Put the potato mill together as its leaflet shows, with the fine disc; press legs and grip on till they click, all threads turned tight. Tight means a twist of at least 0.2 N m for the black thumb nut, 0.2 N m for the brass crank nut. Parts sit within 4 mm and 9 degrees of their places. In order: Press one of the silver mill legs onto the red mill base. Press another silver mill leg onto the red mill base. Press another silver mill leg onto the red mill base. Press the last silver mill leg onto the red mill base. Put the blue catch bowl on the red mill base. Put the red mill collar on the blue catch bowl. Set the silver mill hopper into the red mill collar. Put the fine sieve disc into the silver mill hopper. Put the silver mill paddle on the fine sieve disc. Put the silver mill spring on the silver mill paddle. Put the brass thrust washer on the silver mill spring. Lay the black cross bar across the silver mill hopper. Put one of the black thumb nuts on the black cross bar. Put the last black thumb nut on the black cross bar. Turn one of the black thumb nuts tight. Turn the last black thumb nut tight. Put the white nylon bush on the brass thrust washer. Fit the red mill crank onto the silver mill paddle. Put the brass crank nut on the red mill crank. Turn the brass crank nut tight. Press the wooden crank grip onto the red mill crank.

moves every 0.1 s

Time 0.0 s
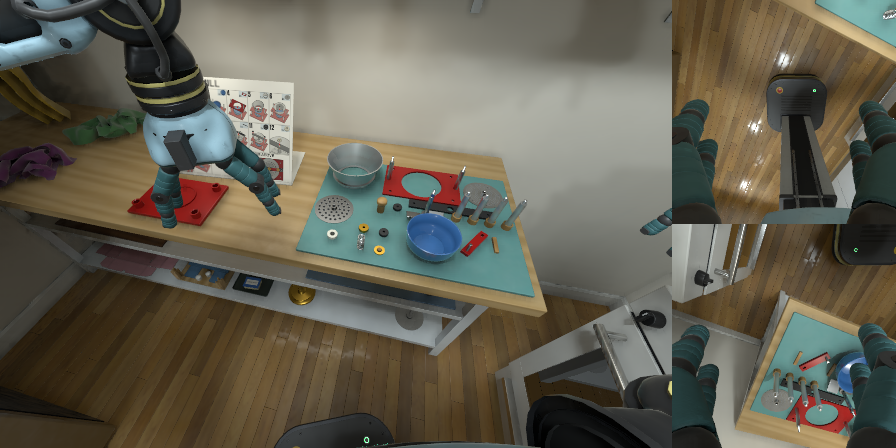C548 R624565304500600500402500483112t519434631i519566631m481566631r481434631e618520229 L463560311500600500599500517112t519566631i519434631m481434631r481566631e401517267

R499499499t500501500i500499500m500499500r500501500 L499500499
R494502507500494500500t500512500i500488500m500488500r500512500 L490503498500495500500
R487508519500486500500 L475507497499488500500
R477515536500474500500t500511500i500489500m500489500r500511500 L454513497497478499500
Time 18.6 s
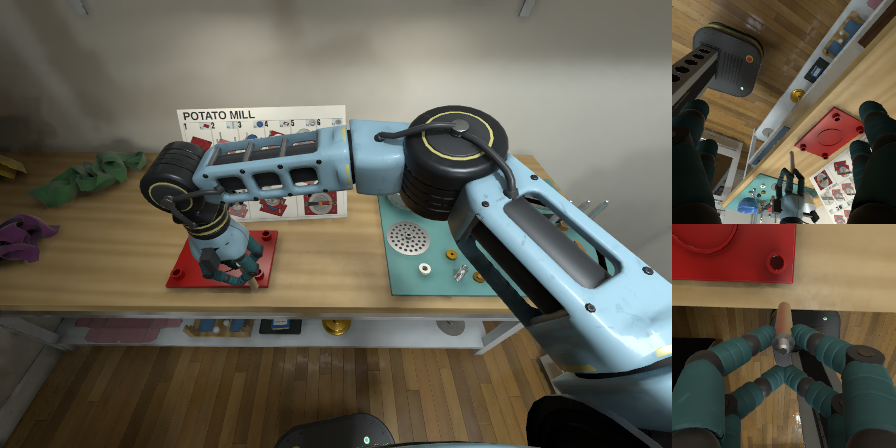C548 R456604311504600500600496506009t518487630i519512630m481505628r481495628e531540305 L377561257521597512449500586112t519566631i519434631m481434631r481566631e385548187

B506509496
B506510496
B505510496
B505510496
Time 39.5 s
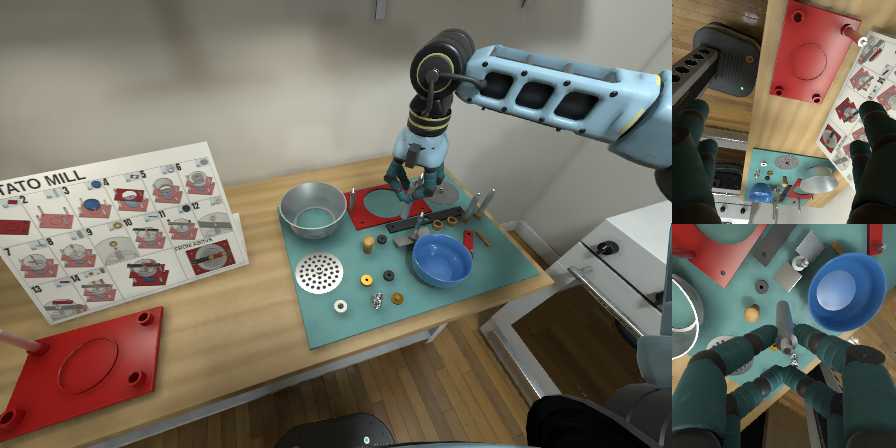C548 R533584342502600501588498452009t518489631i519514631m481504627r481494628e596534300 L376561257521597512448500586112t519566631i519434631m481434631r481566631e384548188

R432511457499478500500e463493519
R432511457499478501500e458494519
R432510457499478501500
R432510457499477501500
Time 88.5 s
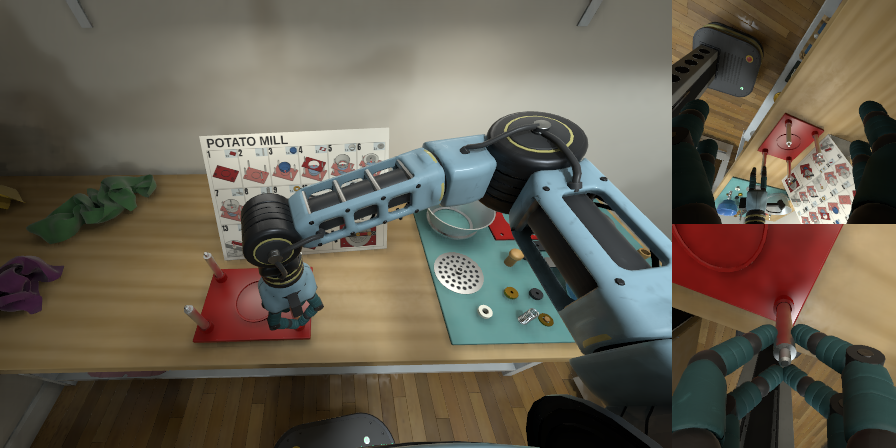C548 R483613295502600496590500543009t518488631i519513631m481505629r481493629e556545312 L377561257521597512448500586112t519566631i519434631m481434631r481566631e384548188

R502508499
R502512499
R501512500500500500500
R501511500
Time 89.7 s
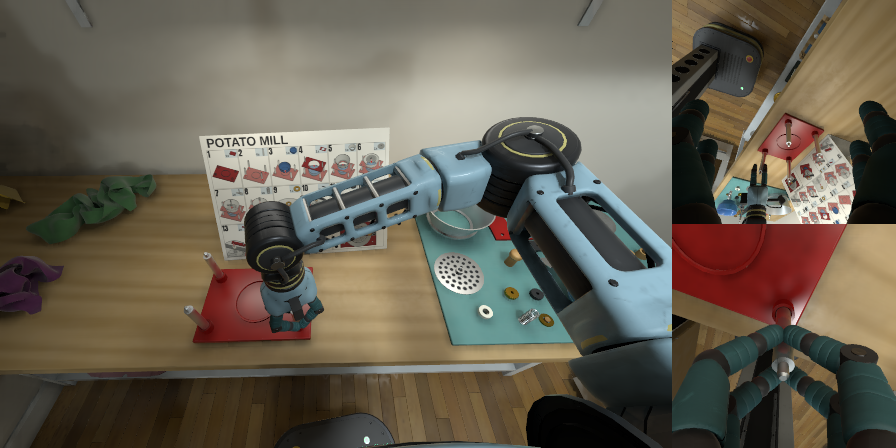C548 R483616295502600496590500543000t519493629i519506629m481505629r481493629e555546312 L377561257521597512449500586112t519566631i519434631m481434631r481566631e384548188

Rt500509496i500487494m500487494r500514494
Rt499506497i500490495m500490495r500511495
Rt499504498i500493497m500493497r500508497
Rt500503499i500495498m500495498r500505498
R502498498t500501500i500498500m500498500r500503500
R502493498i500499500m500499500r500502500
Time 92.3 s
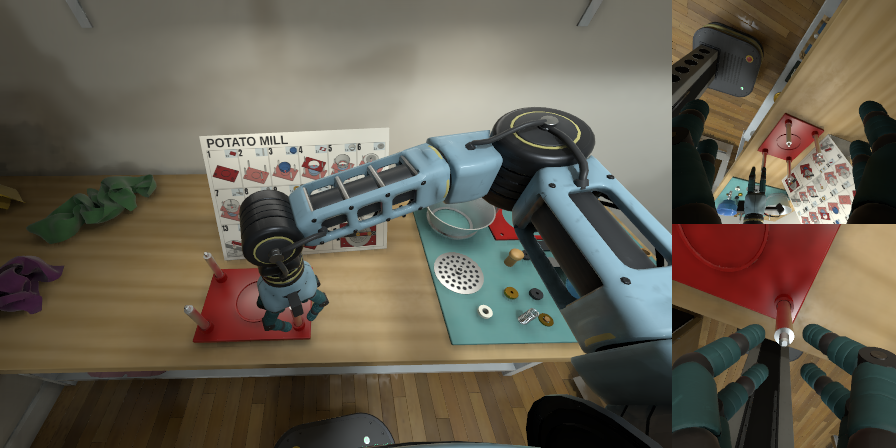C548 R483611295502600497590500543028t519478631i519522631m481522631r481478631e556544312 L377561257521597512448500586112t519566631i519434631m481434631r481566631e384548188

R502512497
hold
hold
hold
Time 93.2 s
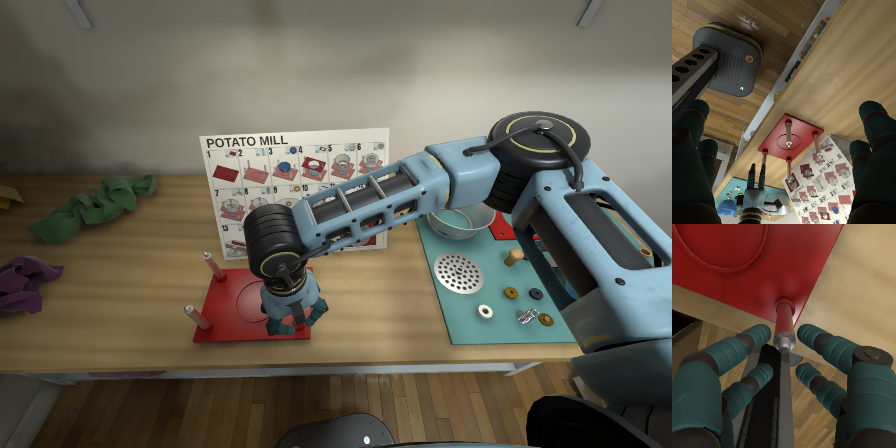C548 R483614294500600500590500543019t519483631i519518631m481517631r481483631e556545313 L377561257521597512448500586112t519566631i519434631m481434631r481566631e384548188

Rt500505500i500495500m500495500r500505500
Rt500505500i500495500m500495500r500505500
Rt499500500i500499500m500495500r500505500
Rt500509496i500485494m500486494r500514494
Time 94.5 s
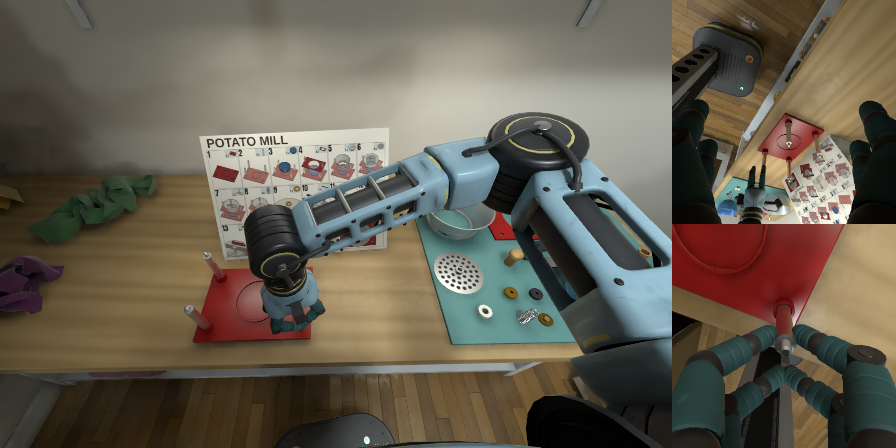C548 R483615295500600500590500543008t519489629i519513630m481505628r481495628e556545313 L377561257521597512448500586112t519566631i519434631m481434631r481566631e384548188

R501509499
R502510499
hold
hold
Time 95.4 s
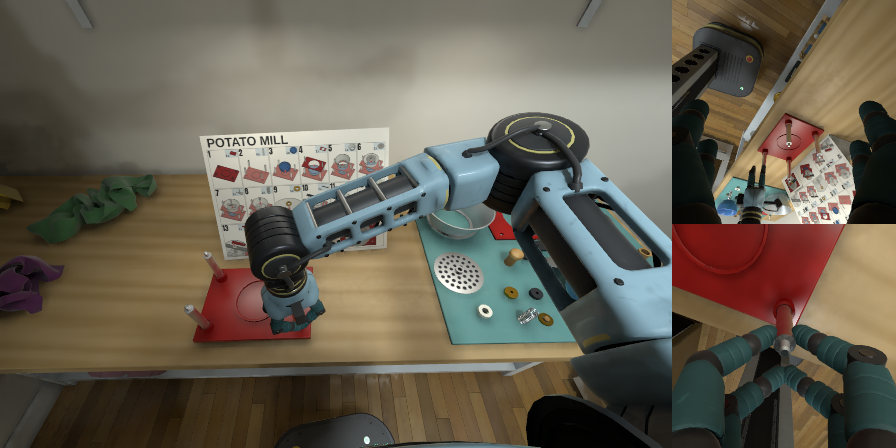C548 R483615295500600500590500543008t519488629i519513630m481505628r481495628e556545313 L377561257521597512448500586112t519566631i519434631m481434631r481566631e384548188

R502496499
hold
hold
R501496499t500522488i500466479m500474482r500526482
Rt500508497i500487495m500490495r500510495
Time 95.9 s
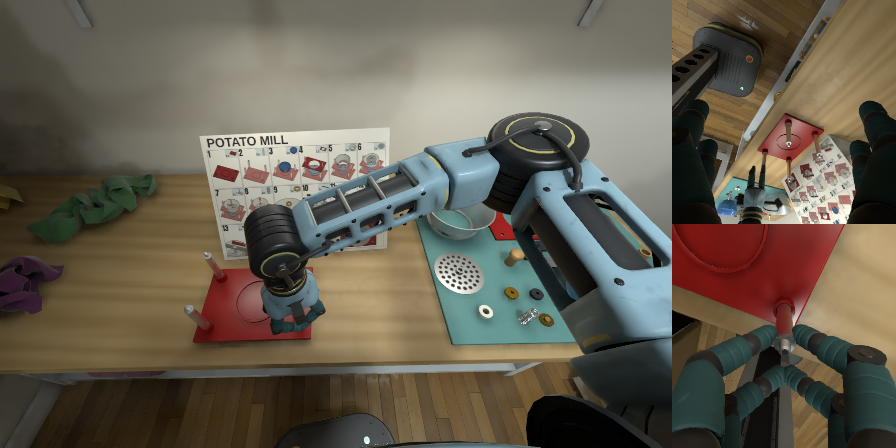C548 R483615294500600499590500543009t519488630i519513630m481505628r481495628e556545312 L377561257521597512449500586112t519566631i519434631m481434631r481566631e384548188

R501495499t500499500i500501500m500501500r500499500
R502492499t500497500i500503500m500503500r500497500
R502481499t500496500i500504500m500505500r500495500e502488499
R503469499t500482500i500517500m500520502r500480502
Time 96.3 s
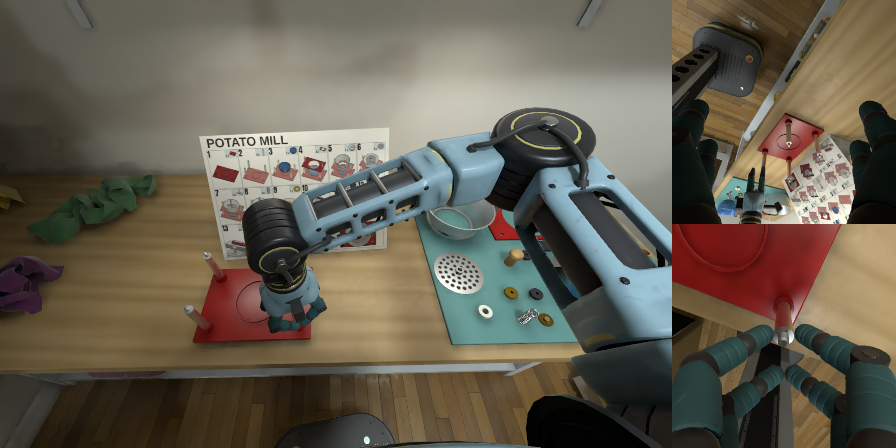C548 R483611294500600500590500543017t519484630i519517631m481509628r481491628e557544312 L377561257521597512448500586112t519566631i519434631m481434631r481566631e384548188

R508454502500503500500t500466499i500528500m500532503r500467503
R519448504500508500500t500462500i500536500m500542503r500458503
R539458510500518500500t500466501i500537500m500540502r500461502
R559476515500526500500t500481501i500527499m500531499r500469499
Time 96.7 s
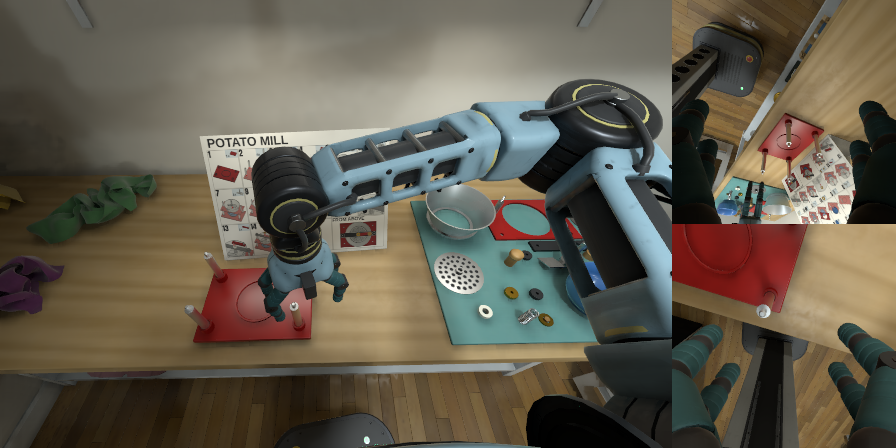C548 R489597296499600500594500535089t519445631i519550632m481547633r481453633e565536311 L377561257521597512448500586112t519566631i519434631m481434631r481566631e384548188

R572493519500532499500t500489500m500519498
R577502519499534499500
R578506518499535499500r500496499e575507467
R579507516499535499500e572509458
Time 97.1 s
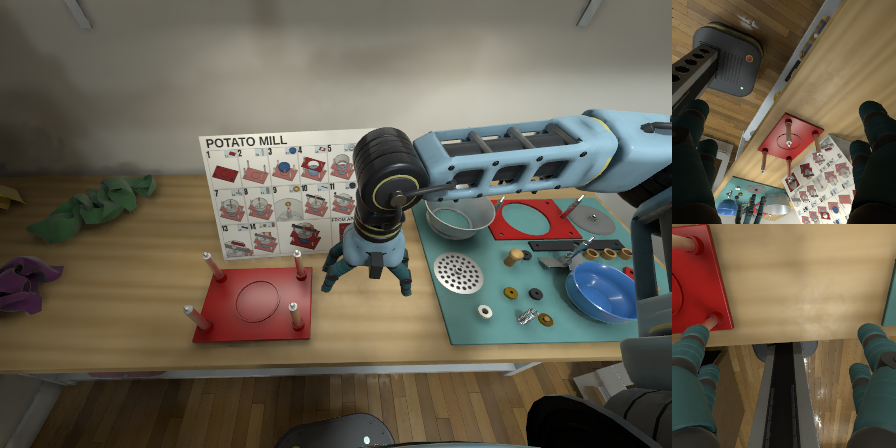C548 R516596304499600500600501491112t519434631i519565631m481565631r481435631e590537304 L377561257521597512448500586112t519566631i519434631m481434631r481566631e384548188

R579506514500535498500i500501500
R579506513500535498500
R580507512500536498500
R580507510499536499500
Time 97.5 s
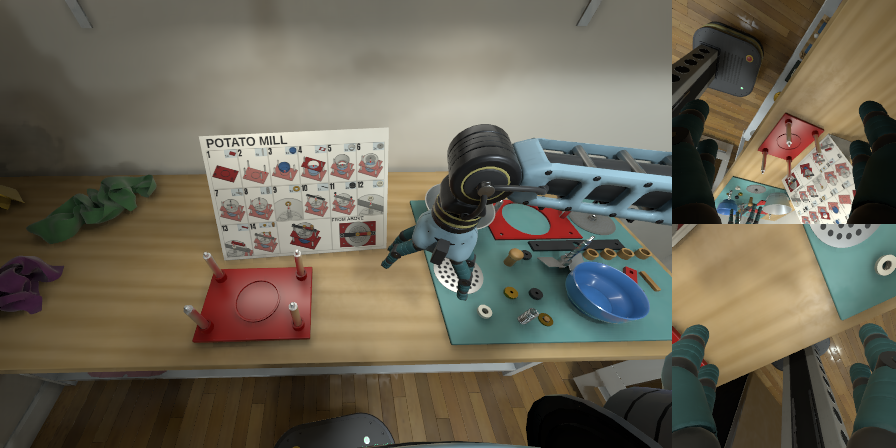C548 R543598309499600500587501451112t519434631i519566631m481566631r481434631e613542285 L376561257521597512448500586112t519566631i519434631m481434631r481566631e384548188

R580507509499536499500
R580507507499535498500
R580507506500535498500
R581507504500535498500
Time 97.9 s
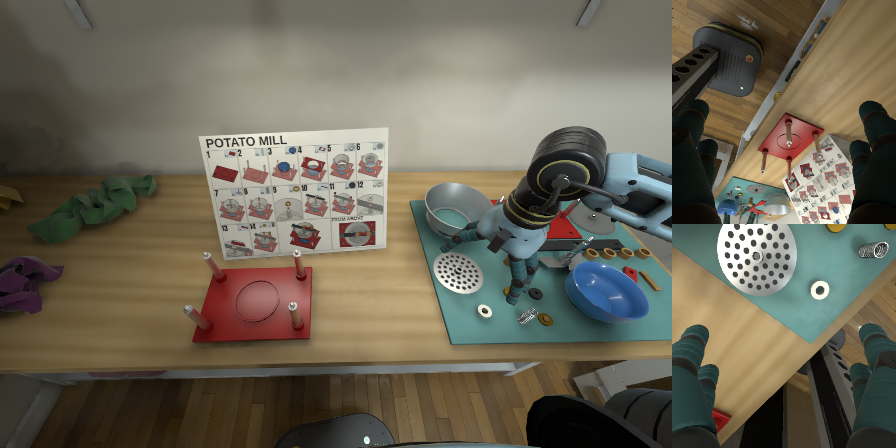C548 R570600313499600500560501420112t519434631i519566631m481566631r481434631e625550262 L376561257521597512448500586112t519566631i519434631m481434631r481566631e383548188

R581507503500535498500e508516446
R581507502500536498500e504515454
R580507501499536499500e501513462
R581507500499535499500e499509471
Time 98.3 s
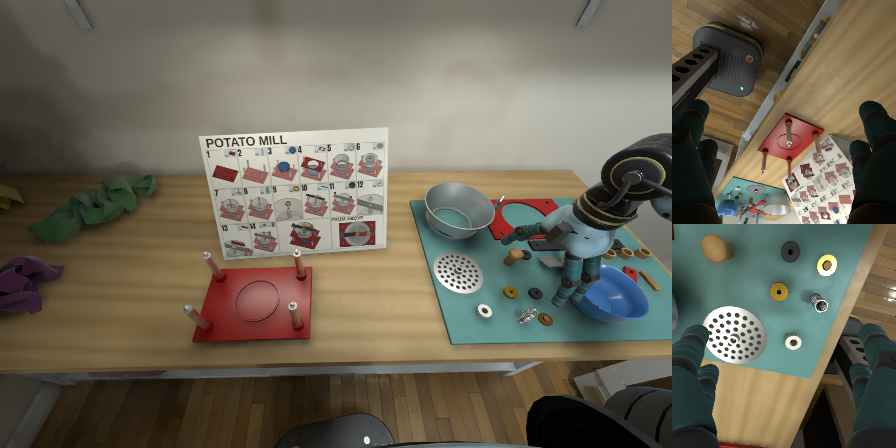C548 R594602314499600500527500404112t519434631i519566631m481566631r481434631e627555246 L376561257521597512448500586112t519566631i519434631m481434631r481566631e383548188

R581507500499535499500e499505476
R581507500500535498500e499503483
R581507500500536498500e499503491
R579508500500535498500
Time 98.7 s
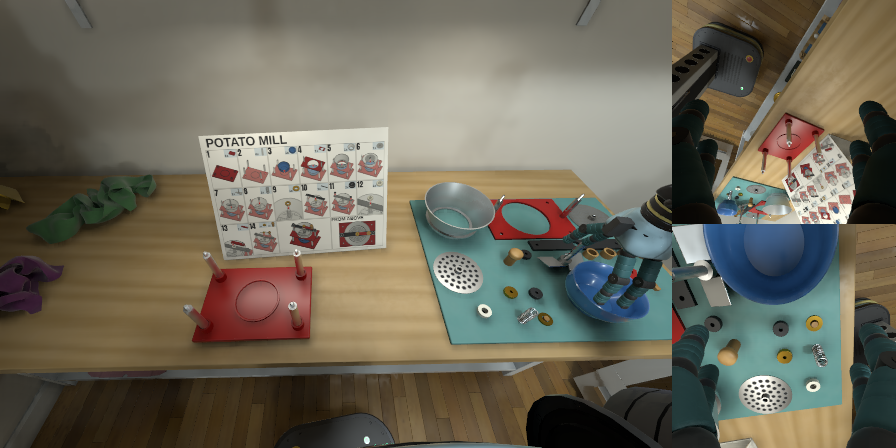C548 R621604315498600500485499401112t519434631i519566631m481566631r481434631e627556239 L376560257521597512448500586112t519566631i519434631m481434631r481566631e383548188

R570519500500531498500
R557530500500525498500
R537535499500516498500
R519531499
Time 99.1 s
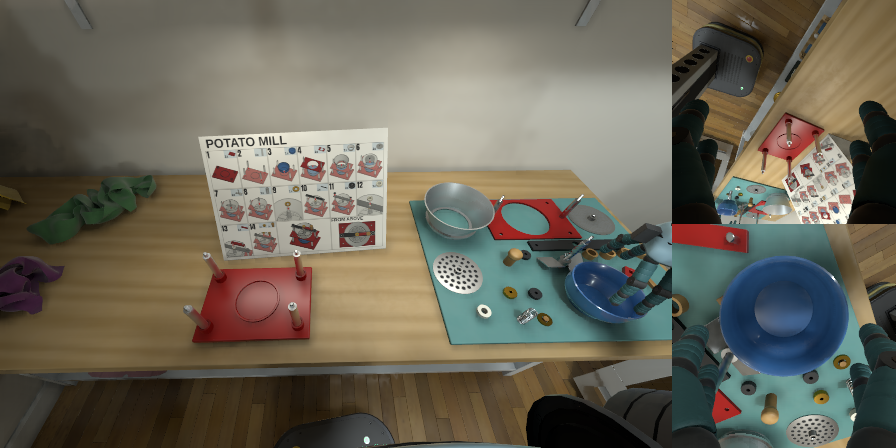C548 R643614315499600499454499411112t519434631i519566631m481566631r481434631e627556241 L376561257521597512448500586112t519566631i519434631m481434631r481566631e383548188

R506521499
hold
hold
hold
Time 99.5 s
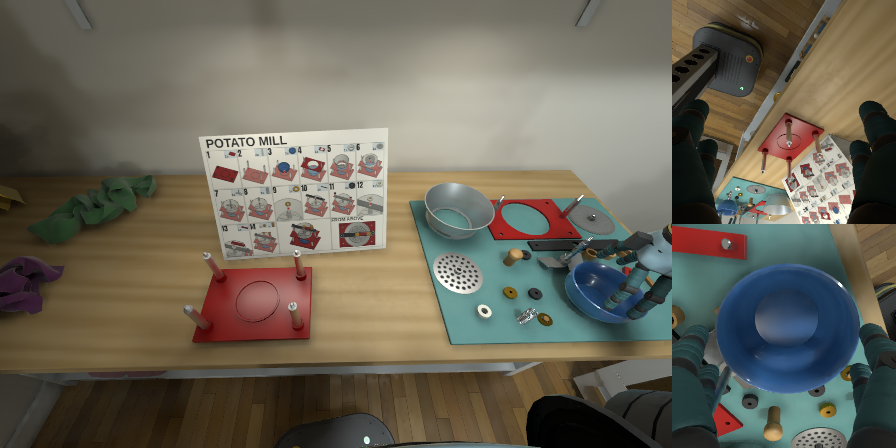C548 R643618315500600500453500412112t519434631i519566631m481566631r481434631e627556241 L376561257521597512448500586112t519566631i519434631m481434631r481566631e383548188

hold
hold
hold
R499500500
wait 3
Rr500499500
Rt500495498i500505498m500505498r500495498
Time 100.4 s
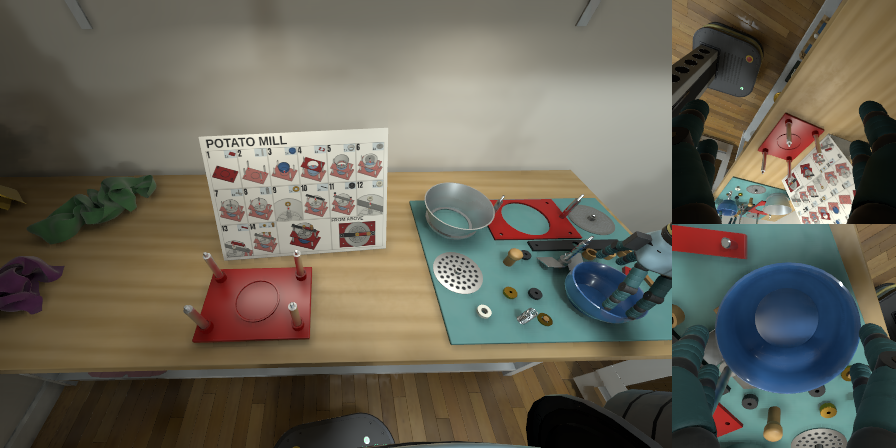C548 R643618315500600500453500412112t519434631i519566631m481566631r481434631e627556241 L376561257521597512448500586112t519566631i519434631m481434631r481566631e383548188

Rt500486493i500514493m500515493r500485493
Rt500477486i500523486m500523486r500477486
Rt500477484i500524484m500524484r500476484
Ri500517487m500517487r500483487
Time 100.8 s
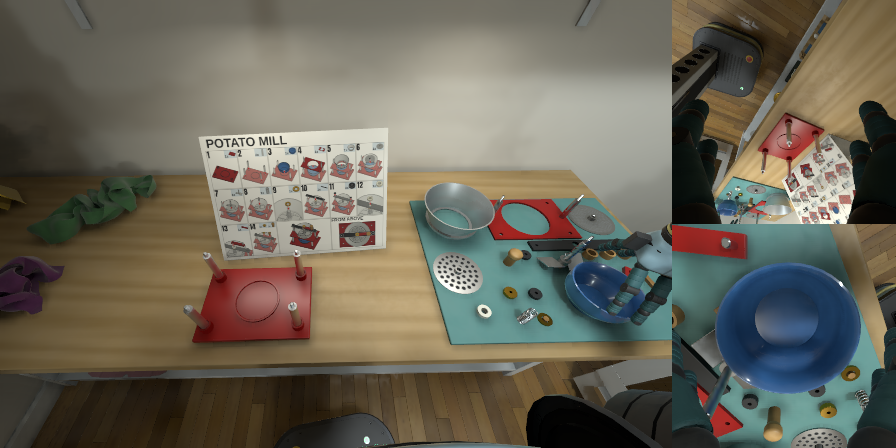C548 R643618315500600500453500412112t519413619i519585621m481585621r481415620e627556241 L376561257521597512448500586112t519566631i519434631m481434631r481566631e383548188

hold
hold
Rt500499499
R500501499t500506504i500494504m500494504r500506504
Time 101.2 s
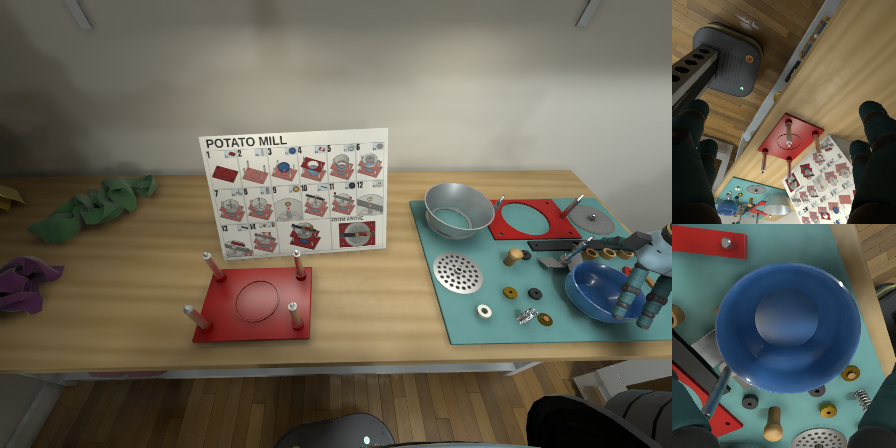C548 R643618315500600500453500412112t519406613i519594613m481594613r481406613e627556241 L376561257521597512448500586112t519566631i519434631m481434631r481566631e383548188

R500510498t500507505i500495503m500495503r500505504
R500519496500501500500t500508507i500486511m500486511r500514511e500503500
R500522497t500504502i500496502m500496502r500506503e499504498
R500519498t500503501i500496502m500496502r500504502
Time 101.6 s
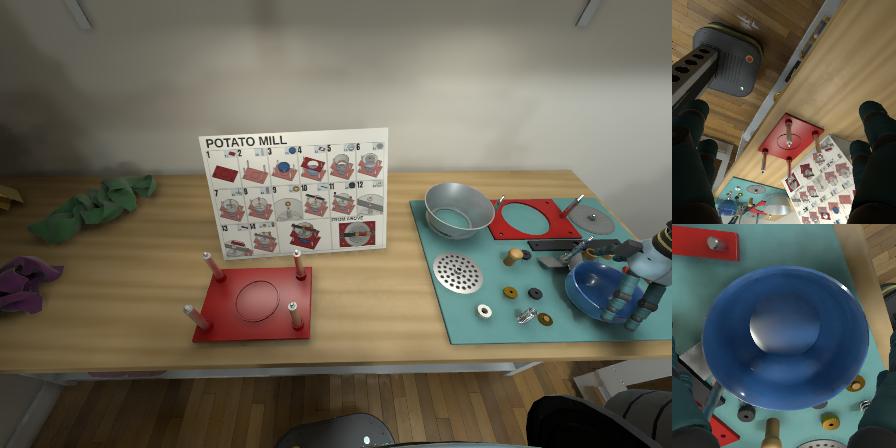C548 R643624314500600499453499412112t519414620i519585621m481585621r481416621e627556241 L376561257521597512448500586112t519566631i519434631m481434631r481566631e383548188

R500512499t500503501i500500499m500500499r500501500
R500506499t500503501i500497501m500497501r500503501
Rt500505503i500493504m500493504r500508505
Rt500516508i500474511m500474511r500527511
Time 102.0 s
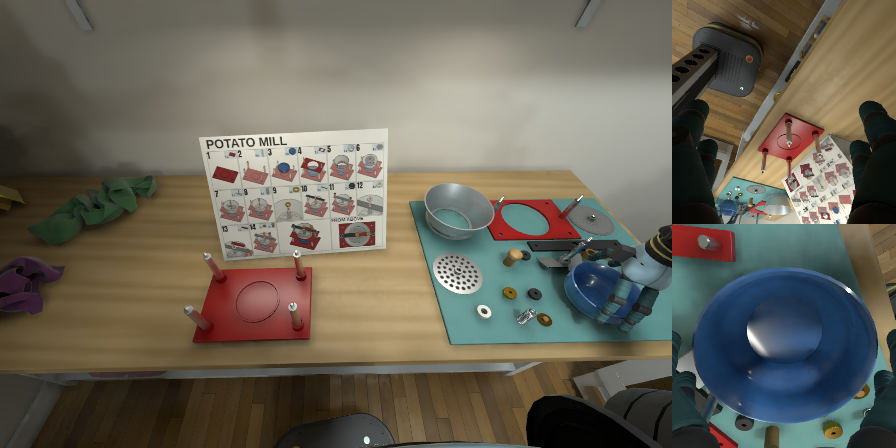C548 R643626314500600500453500412112t519419622i519580622m481581622r481421623e627557241 L376561257521597512448500586112t519566631i519434631m481434631r481566631e383548188

Rt500505503i500493504m500493504r500508504
Rt500505503i500496503m500496503r500503502
Rt500508505i500505498m500506498r500495498
Rm500504498r500495498
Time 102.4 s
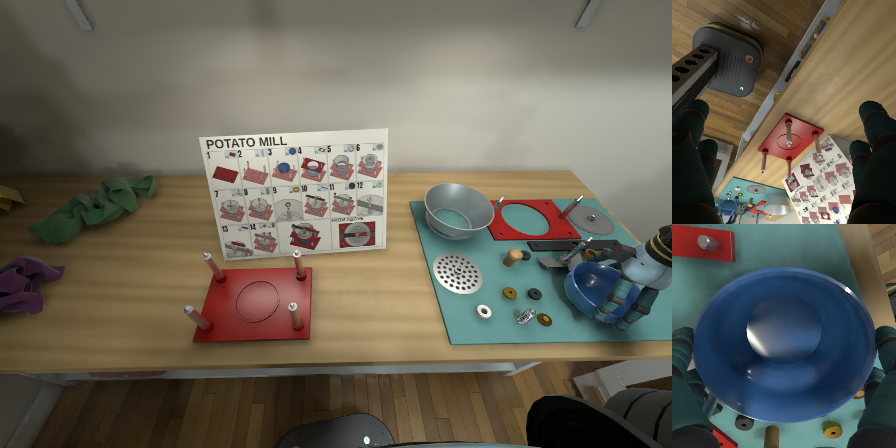C548 R643626314500600500453500412112t519429628i519575625m481575626r481425626e627557241 L376561257521597512448500586112t519566631i519434631m481434631r481566631e383548188

Rt500505503
Rt500508503i500480508m500480508r500518507
Rt500522505i500458510m500458510r500540510
R500498499t500535505i500442507m500442507r500557507
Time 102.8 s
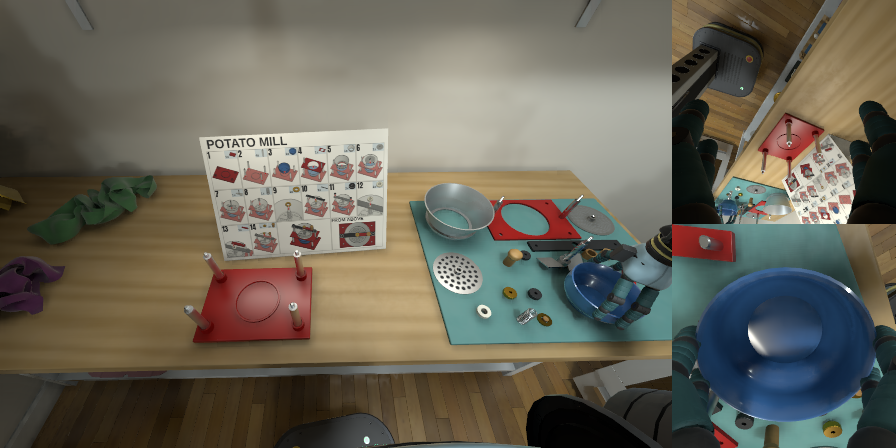C548 R643626314500600500453500412112t519432629i519572627m481571628r481430628e627557241 L376561257521597512448500586112t519566631i519434631m481434631r481566631e384548188

R500486500t500535505m500446505
R499469500i500446505r500551504
R493447500500497500500
R484432499500494500500e500500496
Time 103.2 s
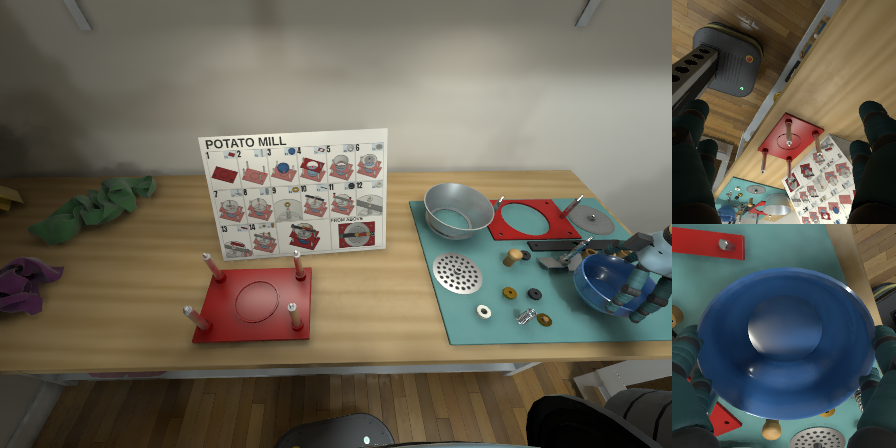C548 R643617314500600500453500412112t519433629i519572627m481571628r481432628e626556240 L376561257520597512448500586112t519566631i519434631m481434631r481566631e383548188

R468430499500489500500e500501498
R454438499500485500500
R439454500500480500500t499532505i500447506m500448505r500549504
R429470500499476500500
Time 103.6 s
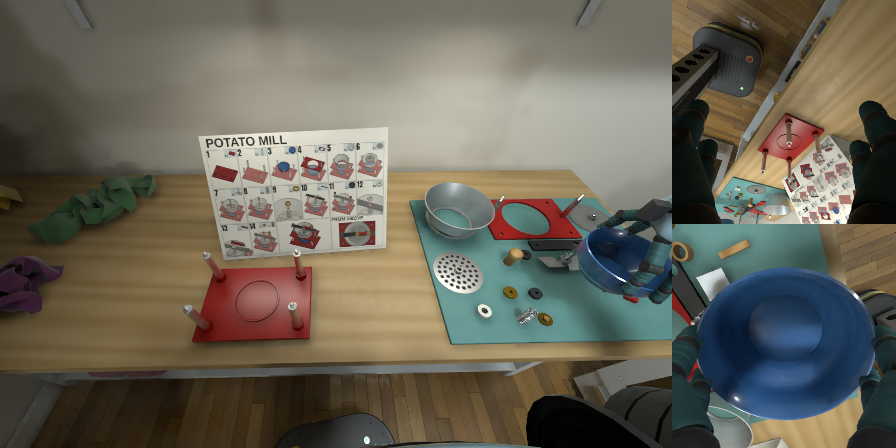C548 R629595314501600501468501405112t519433629i519572627m481571628r481432628e627556239 L376560257521597512448500586112t519566631i519434631m481434631r481566631e383548188

R422484499499473501500e501497511
R419492499499472501500i500449506m500450505r500548504e501497517
R418497499500472501500e500497524
R418498499500472501500
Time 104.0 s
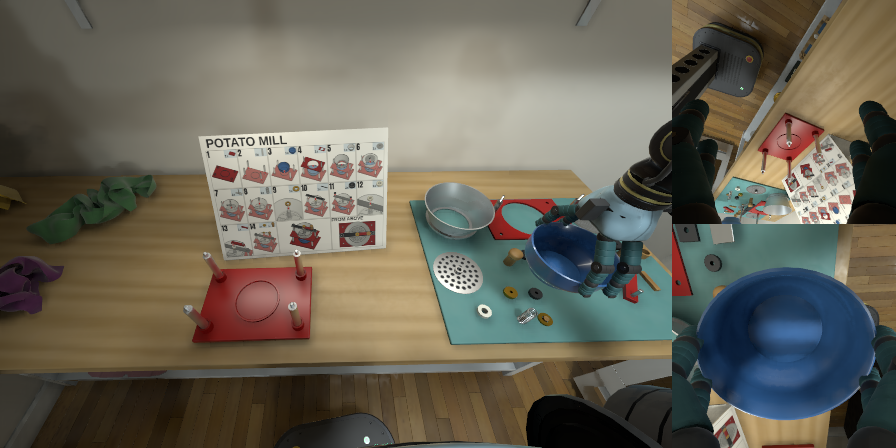C548 R599592314501600500503500400112t519433629i519572627m481571628r481432628e627555244 L376561257521597512448500586112t519566631i519434631m481434631r481566631e383548188

R418499499499472501500
R418499499499471501500
R417499498499471502500i501450506m501451506r501547505
R417499498500472502500
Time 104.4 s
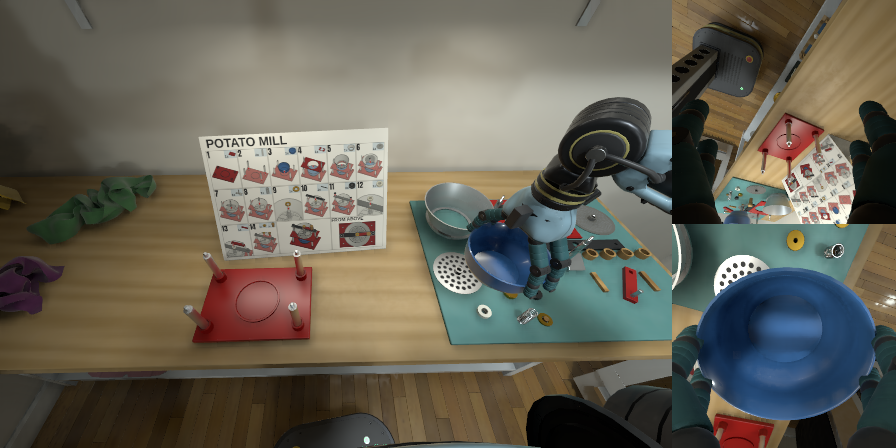C548 R571592314502600500536499407112t519433629i519572627m481571628r481432628e625550260 L376561257520597512448500586112t519566631i519434631m481434631r481566631e383548188

R418499498500472502500
R418499498500472501500
R418499498500472501500e458477567
R418499498500472502500
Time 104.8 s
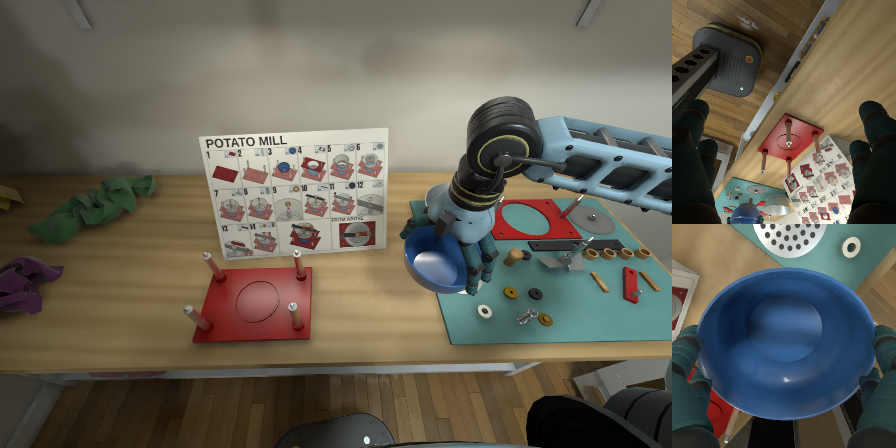C548 R546592314502600500562499421112t519433629i519572627m481571628r481432628e615543283 L376561257520597512448500586112t519566631i519434631m481434631r481566631e383548188

R418499498500472502500
R418499497500472502500t499533505i501451506m501452506r501546504
R418499497500472501500
R418499498500472502500e425492539
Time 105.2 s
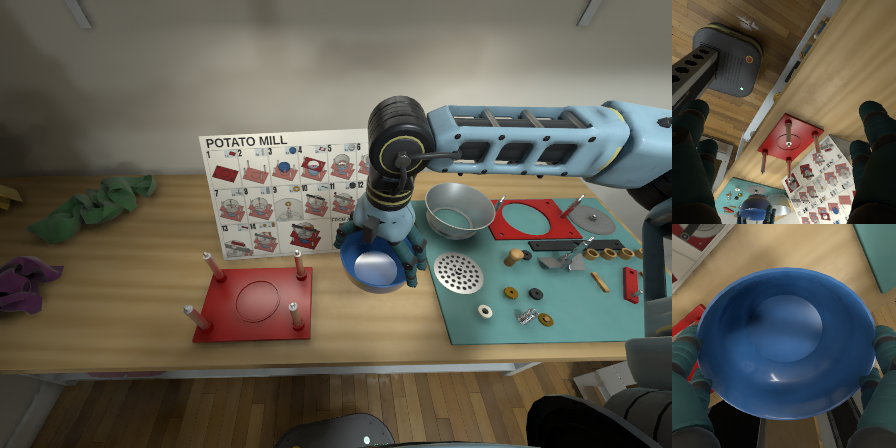C548 R515592313502600500586498449112t519433629i519572627m481571627r481432628e593537302 L377561257520597512448500586112t519566631i519434631m481434631r481566631e384548188

R418499498500472502500e423493530
R419499498500472502500
R419499498501472502500i501451507m501453506r501545505
R419500498501472502500
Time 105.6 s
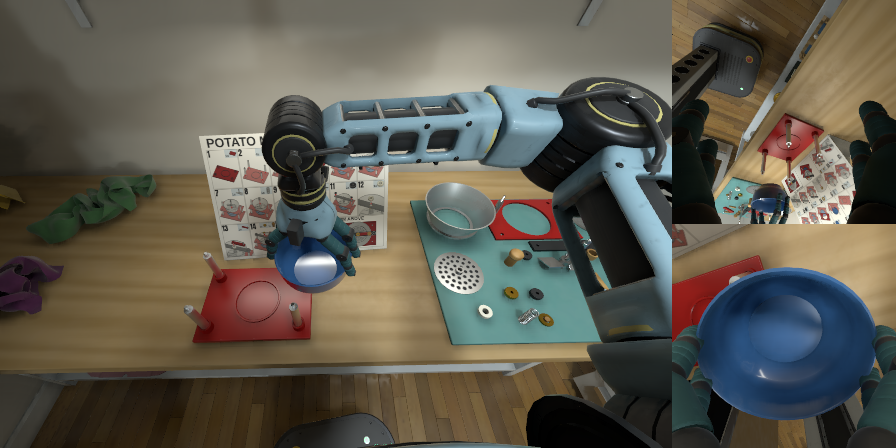C548 R490592313502600499597498476112t519433629i519572627m481571627r481432629e566536311 L377561257521597512448500586112t519566631i519434631m481434631r481566631e384548188

R420505498501472502500
R423513497501473502500i501452507m501453506r501545505
R435531498501478502500i501452507m501454506r501545505
R451547498501483502500
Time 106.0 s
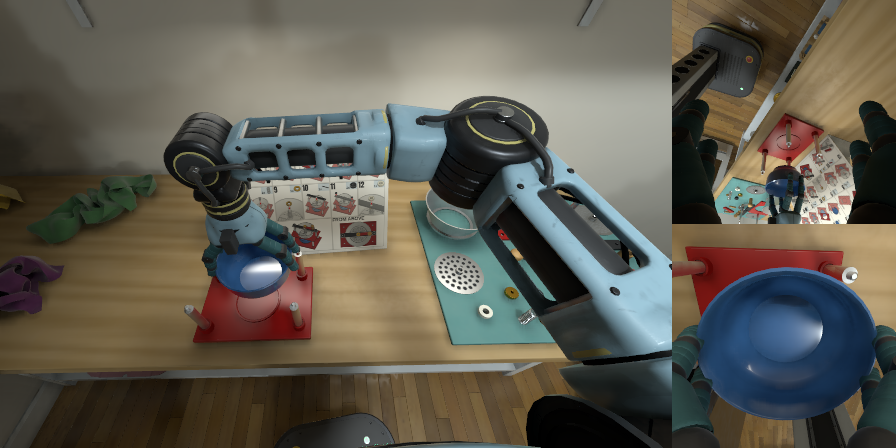C548 R462599312502600499600498510112t519434629i519572627m481571627r481432629e540539309 L377561257521597512448500586112t519566631i519434631m481434631r481566631e384548188

R472552498501490502500t499533505i501452507m501454506r501544505
R488547498
R497538499
R500531499t499534505i501452507m501454507r501544505
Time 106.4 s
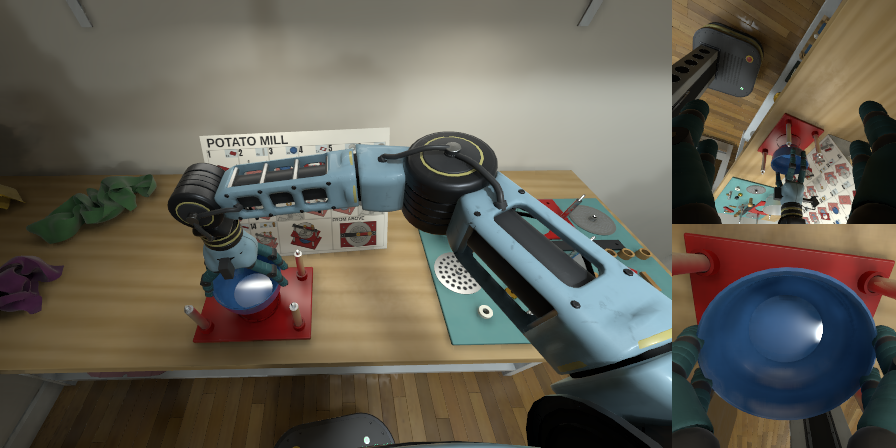C548 R457615312501600500599499516112t519434629i519572627m481571627r481432629e532548307 L377561257521597512449500586112t519566631i519434631m481434631r481566631e384548188

R500520499i501452507m501454507r501544505
R501511499i501452507m501454507r501544505
R501503499i501452507m501454507r501544505
Ri501453507m501455507r501544505
